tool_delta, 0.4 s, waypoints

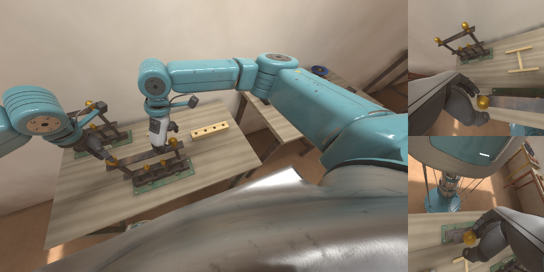R -113 403 249, 14 91 38, -43 40 -81, 48, tips 15 16 124, 21 77 126, 4 80 125. L -314 403 181, 32 91 -25, 81 -40 -43, 48, tips 15 -16 124, 21 -78 126, 4 -79 125. Base. Head -21 57. Camera 727, 0 84 54, 100 0 0

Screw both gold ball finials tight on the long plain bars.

R502501510494458407499t500499500i500501500m500498501 L500496509497517461499t500500500i500500500m500502500 B500500500 E500500
